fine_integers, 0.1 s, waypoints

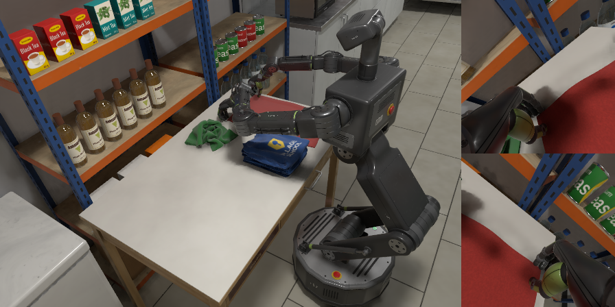R 696 -135 836, 0 0 -100, 98 17 0, 23, tips 14 27 124, 21 66 125, 4 65 125, -13 66 122, -28 68 110. L 653 108 837, 1 0 -100, -98 -17 -1, 22, tips 15 -28 124, 21 -65 126, 4 -66 126, -13 -66 122, -28 -68 109. Base. Camera -492 1122 1872, 58 -50 -64, -71 -70 -10
69585,-13474,83641,20187,24062,54,2295,1435,2738,12396,2072,6553,12543,360,6514,12521,-1259,6590,12169,-2756,6771,10964,65296,10825,83652,-24052,20176,-130,2249,1467,-2789,12439,2100,-6511,12585,442,-6565,12580,-1275,-6586,12186,-2787,-6776,10950,0,0,0

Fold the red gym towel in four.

69188,-13552,83115,20235,24163,-78,1434,1534,3135,12396,2075,6122,12537,361,6090,12520,-1259,6167,12166,-2750,6267,10960,64993,10762,83335,-23948,20325,-93,1183,1473,-3268,12432,2100,-5811,12585,442,-6055,12574,-1274,-6079,12182,-2778,-6273,10945,-26,10,1
